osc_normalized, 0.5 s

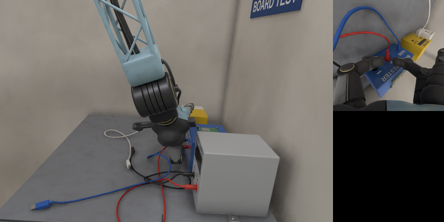R 862 -187 65, 62 40 -68, 40 59 71, 19, tips 0 -22 158, 30 122 159, 0 20 160, -30 120 161. Camera 413 -744 378, 55 79 -29, 83 -55 7

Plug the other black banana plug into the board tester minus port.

[-0.017, -0.002, 0.045, -0.061, -0.013, 0.070, 0.76, 0.000, 0.009, -0.002, 0.000, 0.000, 0.000, 0.000, 0.000, 0.000, 0.000, 0.014, -0.007]
